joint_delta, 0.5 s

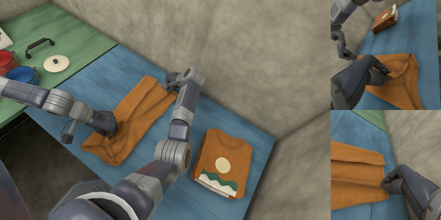R joints 1 57 -27 37 49 -64 -48, 660 -31 819, 0 0 -100, 54 84 1, 0, tips 15 47 124, 23 51 126, 3 53 126, -13 47 121, -28 49 110. L joints 62 52 -118 126 30 -59 24, 313 44 833, 0 0 -100, -62 79 0, 0, tips 15 -38 125, 22 -52 126, 6 -52 126, -12 -47 121, -28 -49 109. Torso joints 562. Base. Camera 133 -249 1531, 50 21 -84, 53 -84 11

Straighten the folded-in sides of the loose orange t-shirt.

R491503500494499506504500t504531481i496481491m502488494r500500500l500500500 L509502488496497512497500t505461479i498522490m499512494r500500500l500500500 B500500500
